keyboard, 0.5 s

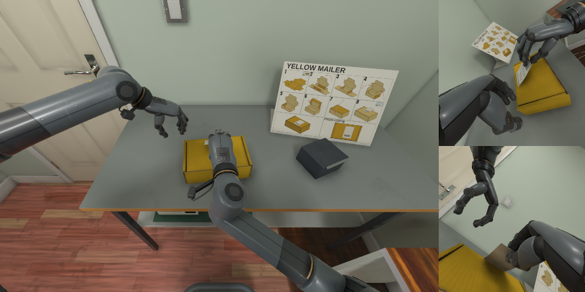R -14 415 398, -8 62 78, -5 -78 62, 0, tips 17 41 123, 24 53 125, 6 55 124, -13 51 120. L -158 404 444, -1 100 1, -90 -1 -43, 38, tips 17 -20 124, 26 -74 125, 6 -74 124, -15 -74 121. Base. Head 0 47. Camera 554, 0 73 68, 100 0 0

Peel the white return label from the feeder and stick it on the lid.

R> d2 f31 s19 i5 j1 L> d100 f21 w1 e6
